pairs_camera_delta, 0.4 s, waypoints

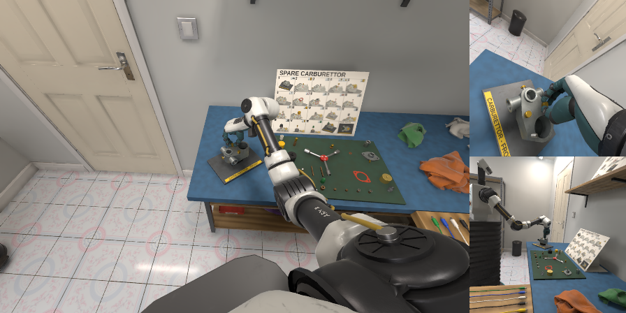R -8 -53 819, -5 63 77, -95 -27 16, 5, tips 14 37 123, 24 57 124, 6 58 125, -10 40 60, -21 40 54. Base. Head -26 49. Camera 694, 0 -65 -76

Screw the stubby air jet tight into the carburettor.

position x=-1 y=+0 z=+0 rotation rx=-0.4 ry=+20.5 rz=+24.2 grip=-5 thumb thumb_x=+4 thumb_y=+14 thumb_z=-5 index index_x=-2 index_y=-7 index_z=-2 middle middle_x=+0 middle_y=-9 middle_z=-4 ring ring_x=-1 ring_y=+2 ring_z=-4 little little_x=+0 little_y=+1 little_z=-3 | base forward=+0 left=+0 turn_left=+0.0 | head pan=+0.1 tilt=+0.0
